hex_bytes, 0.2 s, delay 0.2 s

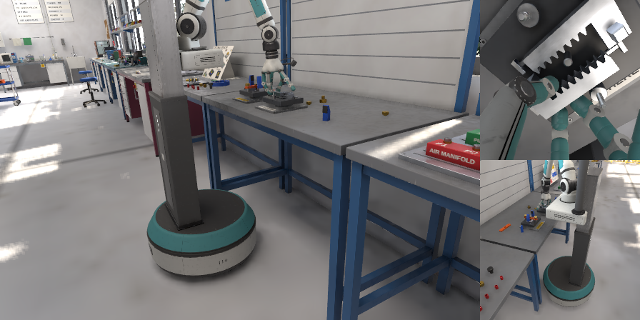R 151 249 1559, 6 100 0, -93 6 -36, 21, tips 0 -16 150, 113 -37 129, 11 15 149, -13 17 149, -113 -37 129. Base. Camera 1150, -2 35 93, 100 6 0

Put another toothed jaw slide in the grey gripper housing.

7FF807832800800800F5E800800800800800800800800800800800800800800800800800800
